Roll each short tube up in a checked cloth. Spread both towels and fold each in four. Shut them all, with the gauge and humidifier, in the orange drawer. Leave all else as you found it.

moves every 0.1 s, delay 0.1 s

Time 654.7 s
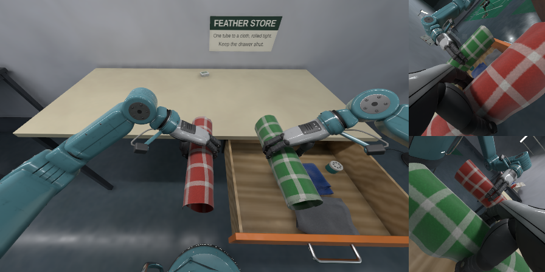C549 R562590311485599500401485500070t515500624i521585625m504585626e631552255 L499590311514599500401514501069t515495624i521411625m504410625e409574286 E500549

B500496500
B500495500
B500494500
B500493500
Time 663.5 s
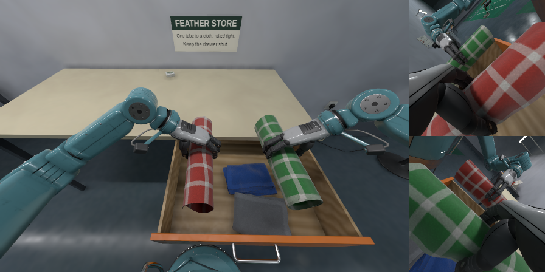C549 R562590311485599500401485500070t515500624i521585625m504585626e631552255 L499590311514599500401514501069t515495624i521411625m504410625e409574286 E500549

hold
hold
hold
hold
L505507498
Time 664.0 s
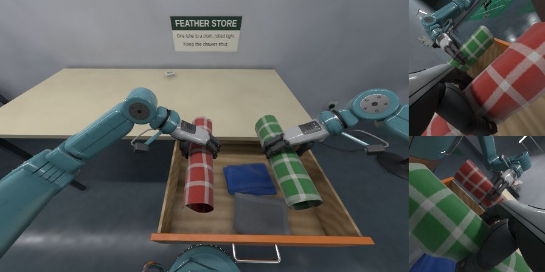C549 R562590311485599500401485500070t515500624i521585625m504585626e631552255 L499590311514599500401514501069t515495624i521411625m504410625e409574286 E500549

L512515497
L518524496
L520530495
L519533495
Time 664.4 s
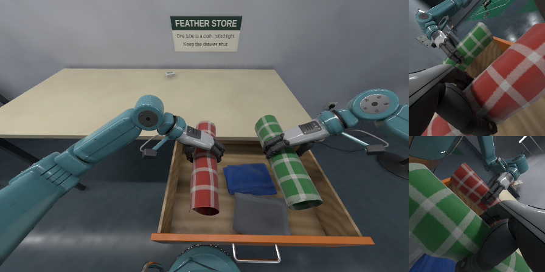C549 R562590311485599500401485500070t515500624i521585625m504585626e631552255 L503596310514599500401514501069t515495624i521411625m504410625e412577286 E500549

L517533496
L514533496
L511534497
L508535499
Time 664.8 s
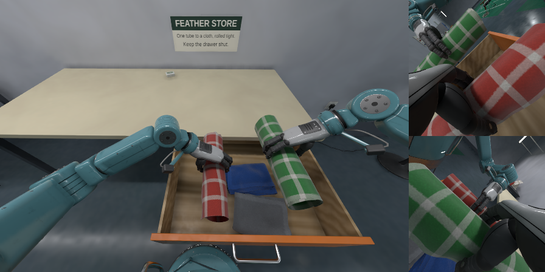C549 R562590311485599500401485500070t515500624i521585625m504585626e631552255 L511611308514599500401514501069t515495624i521411625m504410625e417584283 E500549

L507536499
L506535499
L505534499
L503531499
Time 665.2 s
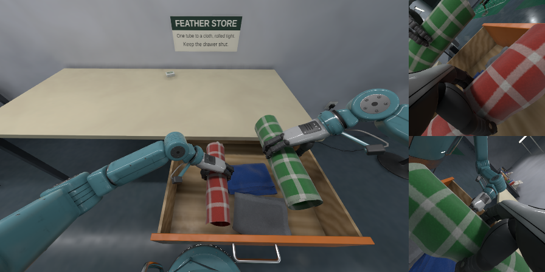C549 R562590311485599500401485500070t515500624i521585625m504585626e631552255 L514626307514599500401514501069t515495624i521411625m504410625e420590279 E500549

L501529499
L500526500
L501524500
L501520500500501500500
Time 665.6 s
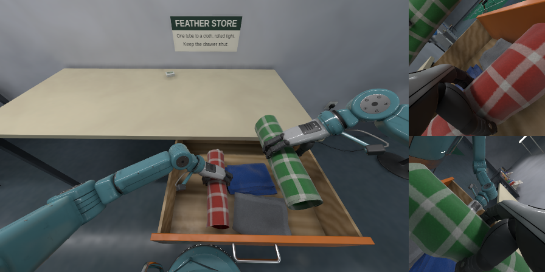C549 R562590311485599500401485500070t515500624i521585625m504585626e631552255 L515639307514599500401514501069t515495624i521411625m504410625e422594275 E500549

L500517500
L499512500
L500508500
hold
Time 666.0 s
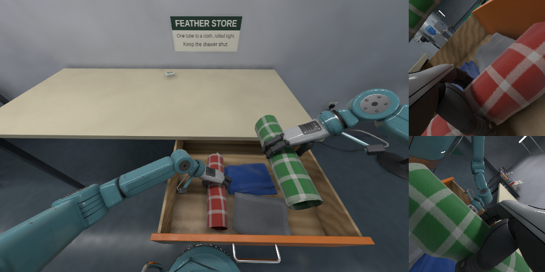C549 R562590311485599500401485500070t515500624i521585625m504585626e631552255 L515646307514599499401514502069t515495624i521411625m504410625e424595274 E500549

L500501500
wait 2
L500500500
L500502500
L500504500
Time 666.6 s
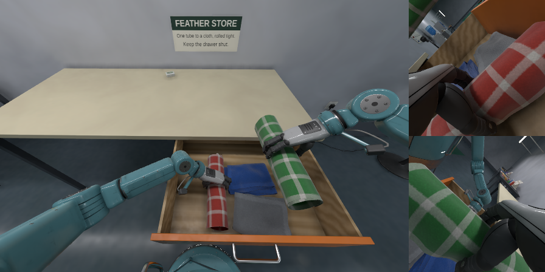C549 R562590311485599500401485500070t515500624i521585625m504585626e631552255 L515648307514599499401514502069t515495624i521411625m504410625e424596274 E500549

L500504500
L500504500
L500504500
L500504500501499500500
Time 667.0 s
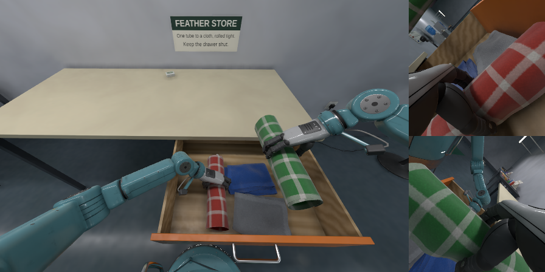C549 R562590311485599500401485500070t515500624i521585625m504585626e631552255 L515649307514599499401514502069t515495624i521411625m504410625e425596273 E500549

L500504500
L500504500
L500504500
L500503500
